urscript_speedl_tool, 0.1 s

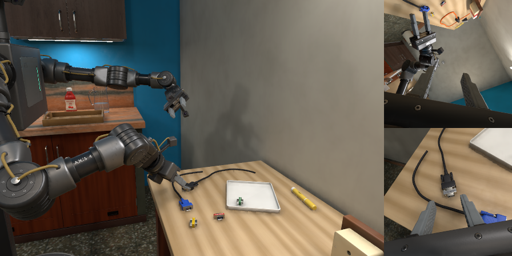R -52 388 793, 46 71 54, 76 0 -64, 46. L -56 188 1005, 12 17 -98, 70 -72 -3, 50. Camera 440, 0 25 97, 100 0 0

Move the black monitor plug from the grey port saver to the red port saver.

speedl(in_tool([0.009, 0.013, 0.106, 0.00, 0.00, 0.00]), a=5) # right
rq_move(149) # right
speedl(in_tool([0.000, 0.000, 0.000, 0.00, 0.00, 0.00]), a=5) # left
rq_move(139) # left
